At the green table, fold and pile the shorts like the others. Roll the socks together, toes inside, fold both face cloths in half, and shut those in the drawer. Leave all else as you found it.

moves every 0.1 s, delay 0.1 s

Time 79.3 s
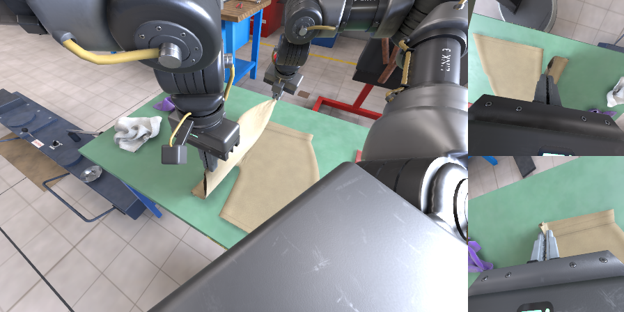C552 R542602399503591542587518454004e596528354 L492582304500600500414500550003e436502279 E465552

R503500498
hold
L498500500
hold
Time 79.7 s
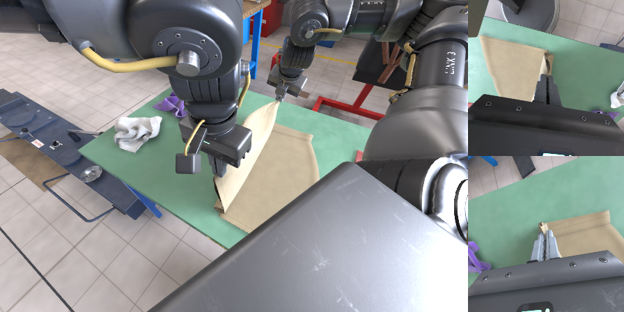C552 R543602398504591542587518454004e597528354 L493582303500600500414500550003e437503280 E465552

hold
R501500500 L501500500
R501499500
hold
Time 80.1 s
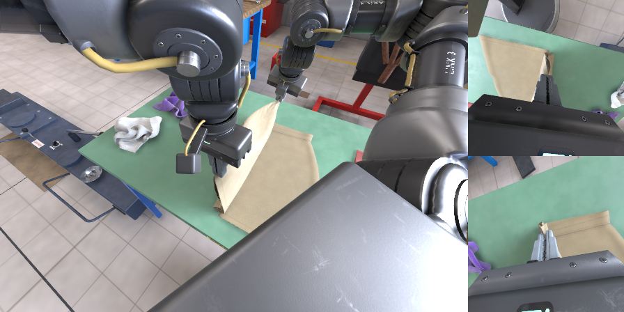C552 R544602398504591542587518454004e597528354 L494582304500600500414500550003e437503280 E465552

hold
hold
hold
hold
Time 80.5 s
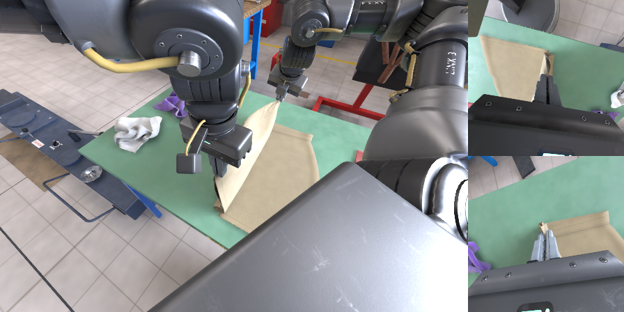C552 R544602398504591542587518454004e597528354 L494582304500600500414500550003e437503280 E465552

hold
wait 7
R499500500
R497500501 L499499500 B499500499
R496500502 L497499501 B498500497
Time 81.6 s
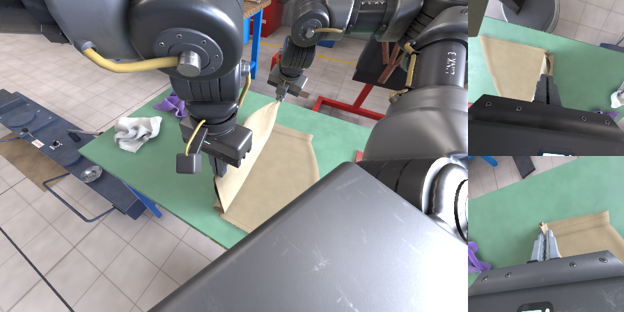C552 R543602398504591542587518454004e597528354 L493582304500600500414500550003e437503280 E465552

R495499503 L496500502 B497500494
R494499504 L496500503500499500500 B495500492
R492499506501499500500 L494500504 B494500490
R488500507501498500500 L492499505500498501500 B493500488
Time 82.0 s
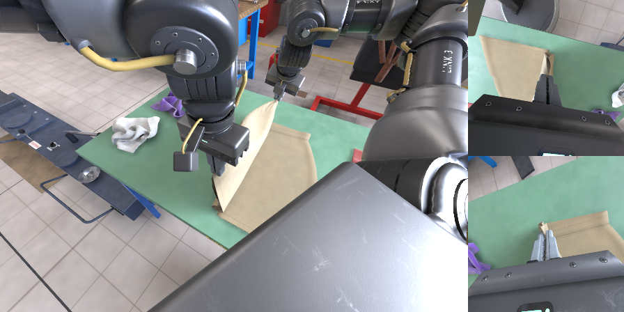C552 R541602400504591542587518454004e595527354 L492582305500600500413500550003e436503280 E465552

R484499509 L490499505 B492500486
R481499510500498500500e482493506 L488500506500498500500 B490500485
R478499511500497500500e479493507 L486500507500497500500 B489500483
R475499512501497501500e477494507 L485500507500497500500 B488500481
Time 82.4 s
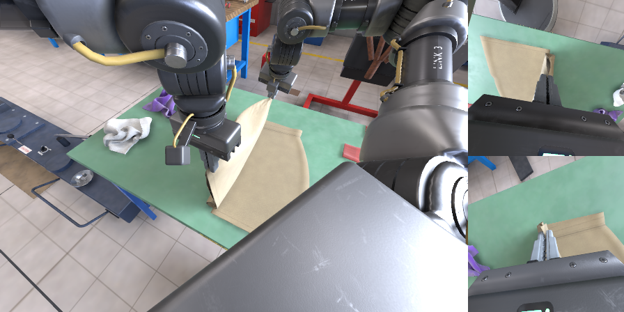C552 R534602404503591542588517456004e588525357 L487582307500600500412500547003e433503280 E465552

R473500512501497501500 L484499508500497500500 B487500479
R471500513500496500500 L482500508500497500500 B487500478
R468499514500496500500 L481499508500496500500 B486500478
R464499514500496500500 L479500508501496500500 B486500477
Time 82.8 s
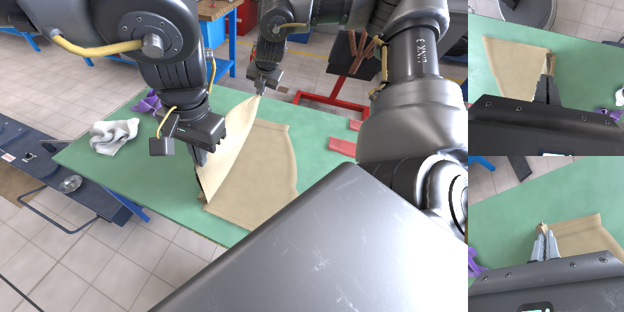C552 R523601409501591542590517461004e577523360 L481582311500600500410500543003e428504279 E465552

R462500514501496501500 L477500508501496500500 B485500476
R463499513501496501500 L478499507500496500500 B485500475
R462499513501495500500 L478499506500495501500 B484500475
R460499513500495500500 L477500506500495501500 B484500474
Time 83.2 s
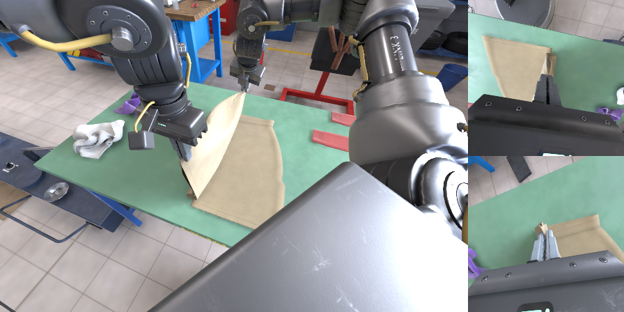C552 R508601415498591542592518466004e563523363 L472582314500600500407500538003e422504278 E465552

R459499512500495500500e461499502 L476500506500495500500 B484500475
R459500510500495501500e461498500 L476500506500495500500 B485500475
R458500509501495500500e461501499 L475500504500495500500 B485500476
R460499509501496500500e461505498 L477499503500496500500 B486500476
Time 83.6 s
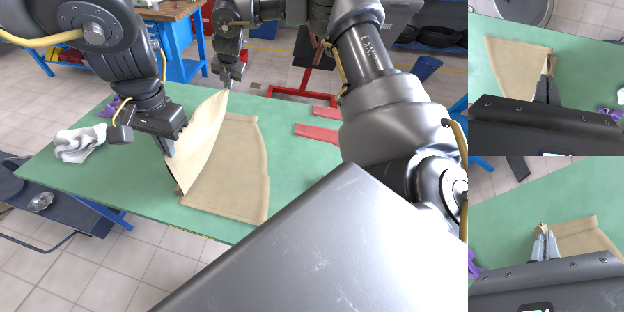C552 R491602420495591541595517473004e546523363 L462582317500600500405500531003e416505276 E465552

R460499508501496501500e461505497 L477499503500496500500 B486500477
R461500507500495501500 L477500503500495500500 B486500478
R462499506501495500500 L478500502500495500500 B487500480
R464499504501496500500 L480500501500496501500 B488500481
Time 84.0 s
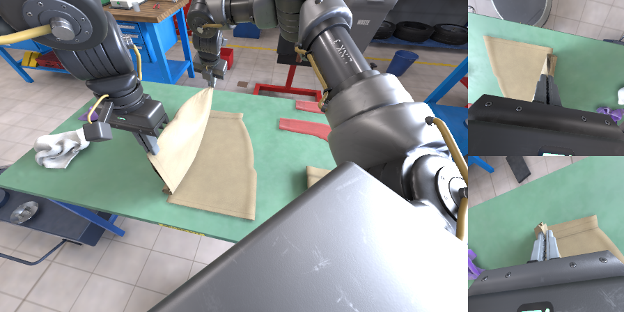C552 R474602423492591541596518480004e529526361 L452582318500600500403500524003e409506274 E465552

R465499503501496500500 L481500500500496501500 B490500483
R468500502500496501500 L481500500500496500500 B490500484
R471500502500497501500 L483500499500497500500 B491500486
R474500501501497500500 L485500499500497500500 B492500488
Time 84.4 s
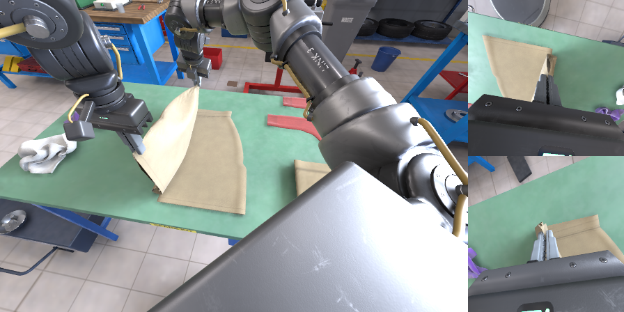C552 R460602424489591541597518485004e515529358 L444582318500600500402500519003e405506271 E465552

R476500499501497500500 L488499498500497500500 B494500491
R479499499 L489499498500497500500 B495500493
R483500499500498500500 L491500498 B497500495
R488500499 L494500497500499500500 B498500497
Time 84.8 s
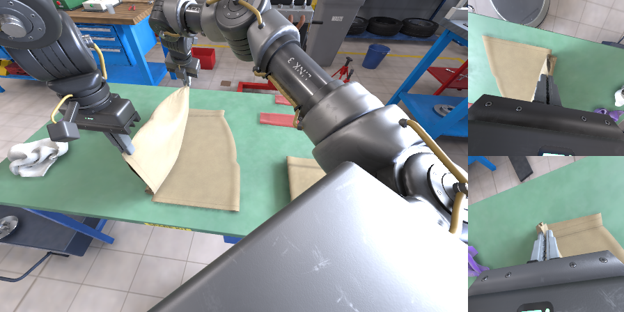C552 R451602424488591541598518488004e504532354 L439582317500600500401500514003e401506270 E465552

R491499499 L495500497500499500500
R493499498500499500500 L496499498
R495500498 L497499498500499500500
R496500499
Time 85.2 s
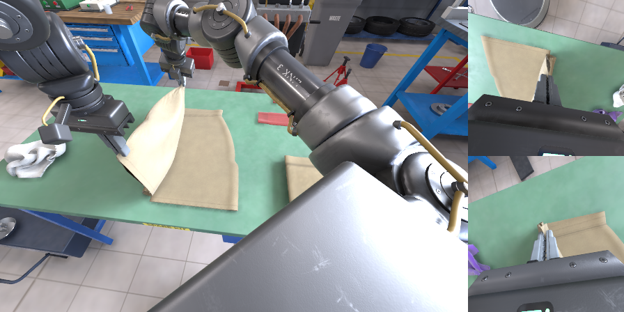C552 R447601423488591540598518491004e500534352 L437582316500600500401500513003e399506269 E465552

hold
hold
hold
hold
hold
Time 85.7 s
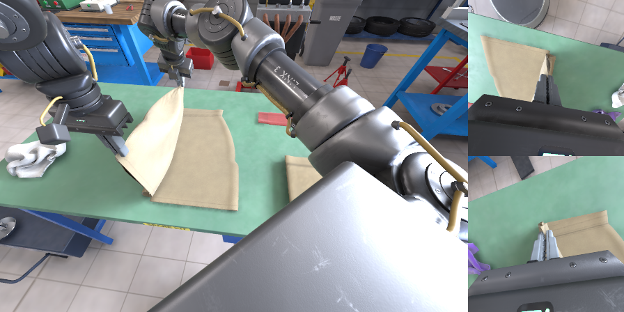C552 R446602423488591540598518491004e500534352 L437582316500600500401500513003e399506269 E465552

hold
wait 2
R506500498499499502500 L514502497e508494501
R513501497499499503500 L527504495500499499500e516487501
R520502497498499504500 L537506494e521485502
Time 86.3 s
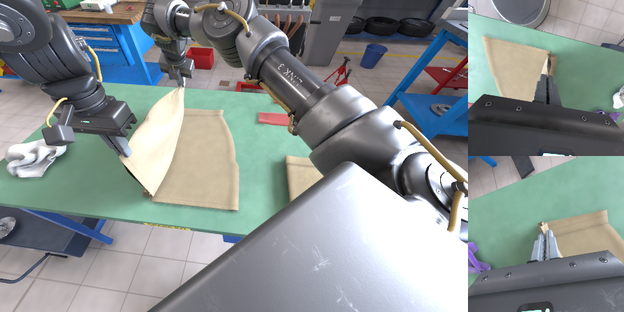C552 R449602422486591539598519491004e506532355 L443583315501600500401501512003e403504269 E465552

R523504498498499504500 L539507494499500498500e522488504
R522506498498500504500 L536511495e520496508
R520507498498500503500 L533513496500500498500e517504511
R519508498498500503500 L533514496500500498500
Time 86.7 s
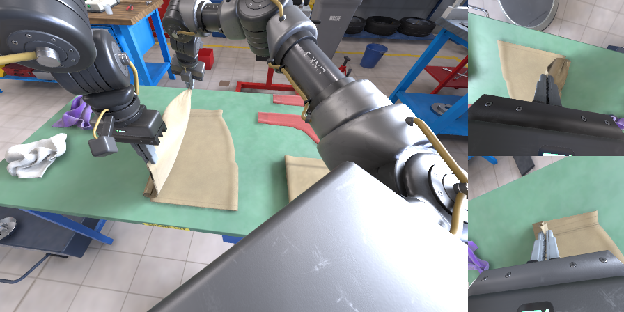C552 R457604421481591537597524491004e520530361 L457587313503600500401503512003e411502272 E465552

R519509498498499503500 L533515496500500498500
R519510498498499504500 L532516496500500498500
R518511498498500504500 L531518496500500498500
R517513498498500503500 L529519496500500498500
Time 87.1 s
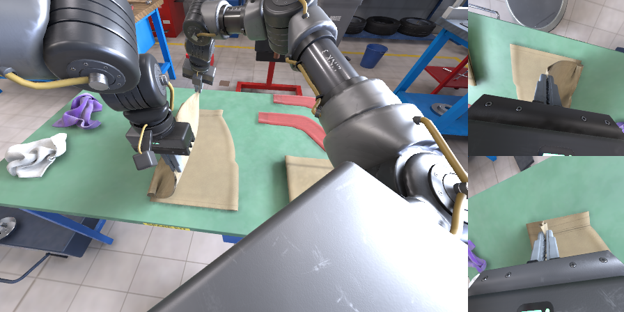C552 R464608421477591535596528491004e529531364 L469593312505600499401505512003e416505277 E465552

R516513499499500503500 L527520496500500498500
R515514499499500503500 L525522497500500498500
R514514499498500504500 L524523497499500498500e512523515
R512515499498499504500 L522524497500500498500e512523514
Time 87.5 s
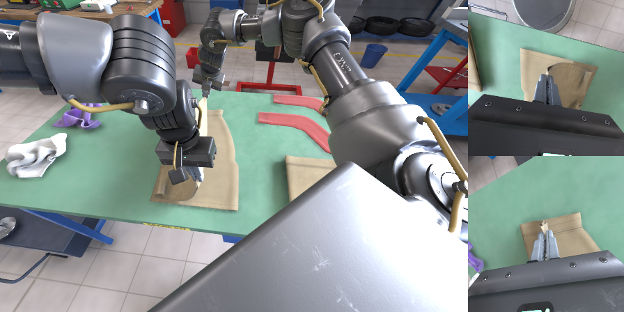C552 R472614420473591532594532490004e542535367 L481603311507600499401508512003e423515284 E465552

R511515499498499503500 L520525497500500498500
R510516499498500503500 L518526498
R509515499498500504500 L517527498500500498500
R508516500498500504500 L514527498
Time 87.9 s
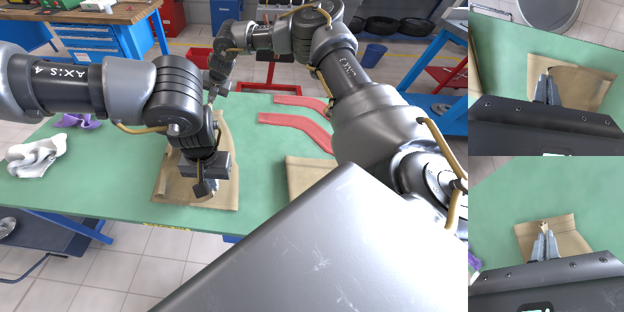C552 R476621420468590529593536490004e548540369 L489614310510600499401510512003e429524289 E465552

R507517500499500503500 L512528498
R505517500499500503500 L509528499
R503517500498500503500 L508529499
R502517501498500504500 L505529499
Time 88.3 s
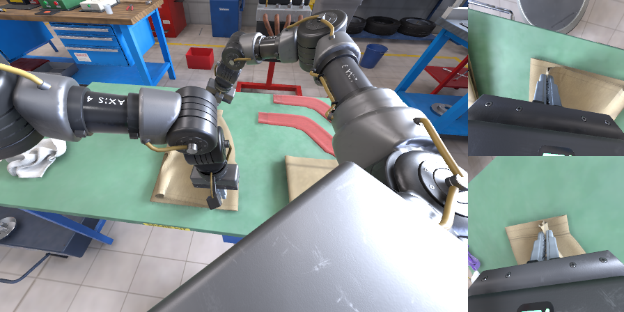C552 R478628420464589527591540489004e552545369 L493626310510599499401510512003e433532292 E465552

R501517500 L503528499
R501510500499500502500 L501518499
R500503500
R499499500500500501500
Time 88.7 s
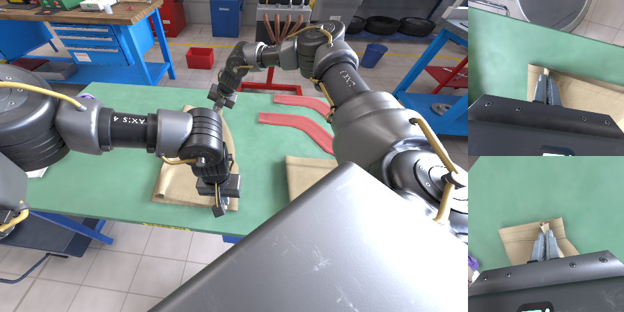C552 R479633420462589525590542488004e553549369 L494634309510599499401510512003e434538293 E465552

hold
hold
hold
hold
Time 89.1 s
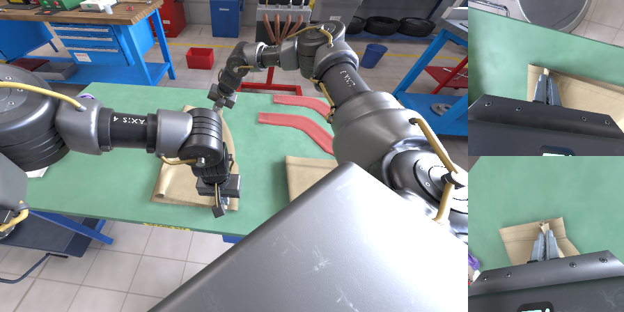C552 R478633420461589526590542489004e553549369 L494634309510599499401510512003e434538293 E465552

R499500501 L499500501
hold
R499501500
hold
hold
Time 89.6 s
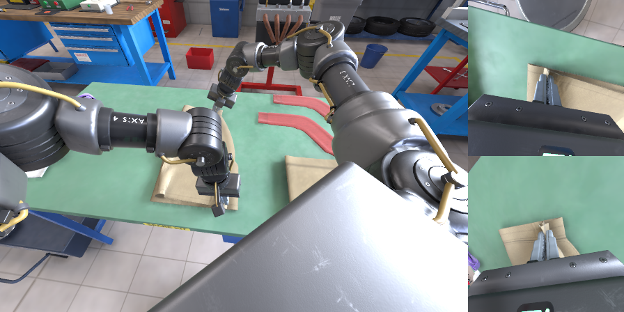C552 R478633420462589526590542489004e553549369 L494634310510599499401510512003e434538293 E465552

hold
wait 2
R502499500500500500510 L502499499500500499510
R504498500500500500516 L504499499499500498518
R505497500 L506499499499500497500
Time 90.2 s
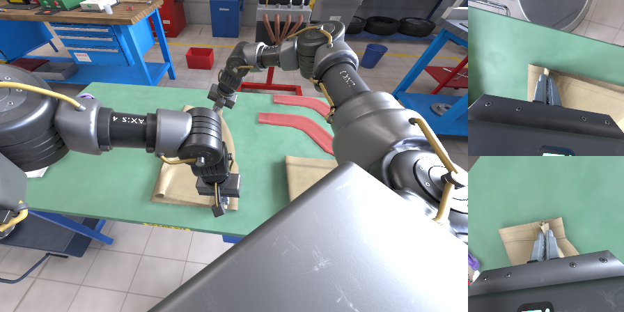C552 R479633420462589526590542489013e554549369 L495634309512599499401512512008e434538293 E465552

R505497499500500500517 L506499499500500497522
R506497499 L506498499500500497500
R507496498500500500510 L507498499500500497510
R508496498 L508498499499500497500
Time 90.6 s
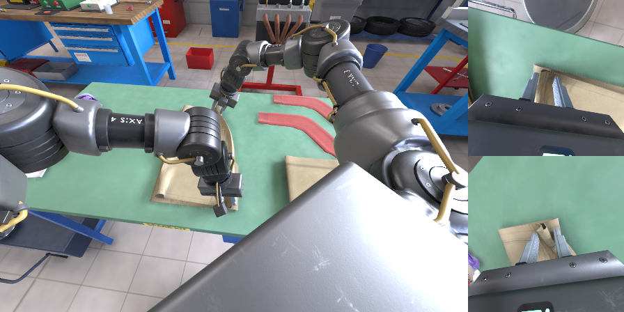C552 R481631420462589526590542489040e556548369 L497633309516599498402516512040e433539293 E465552

R509496499 L509498498499500496500
R511494499 L512496498500500496500
R512492498 L514493498500500495500
R513491498 L516491498499500495500
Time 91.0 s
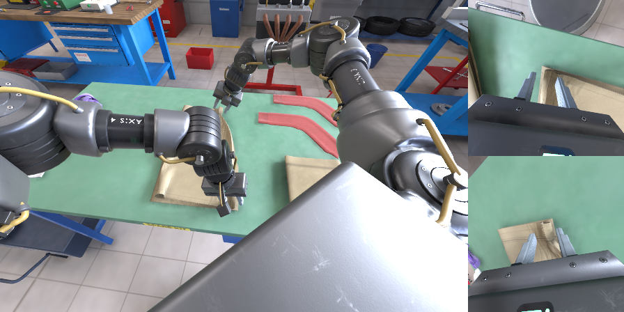C552 R486629419462589526590542489040e561546369 L502631308521598498403522512040e433540293 E465552

R513489498e514489497 L515489498499500495500
R512481499 L512482498
R510472498 L508474499500500498500
R509466498 L507469499
